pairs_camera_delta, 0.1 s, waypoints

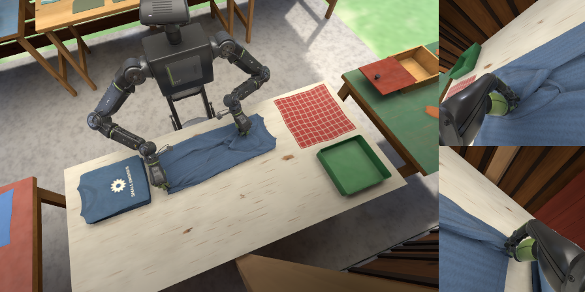R -274 208 1140, 14 65 75, 32 68 -66, 0, tips 14 41 124, 24 49 125, 6 51 126, -10 43 56, -22 42 51. L 127 -72 1255, 4 43 90, -66 -67 35, 0, tips 13 -41 125, 24 -49 125, 6 -50 125, -10 -43 56, -22 -42 51. Base. Camera 1138, -4 -43 -90

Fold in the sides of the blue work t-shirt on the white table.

R: position x=+0 y=+0 z=-1 rotation rx=-0.4 ry=+0.3 rz=-0.2 grip=+11 thumb thumb_x=+2 thumb_y=-11 thumb_z=-1 index index_x=+0 index_y=+15 index_z=+1 middle middle_x=+0 middle_y=+14 middle_z=-1 ring ring_x=+0 ring_y=-2 ring_z=+7 little little_x=+1 little_y=-2 little_z=+6 | L: position x=+0 y=+0 z=+0 rotation rx=-0.1 ry=+0.2 rz=-0.1 grip=+10 thumb thumb_x=+2 thumb_y=+11 thumb_z=-1 index index_x=+0 index_y=-15 index_z=+1 middle middle_x=+0 middle_y=-15 middle_z=+0 ring ring_x=+0 ring_y=+3 ring_z=+8 little little_x=+1 little_y=+2 little_z=+6 | base forward=+0 left=+0 turn_left=+0.0
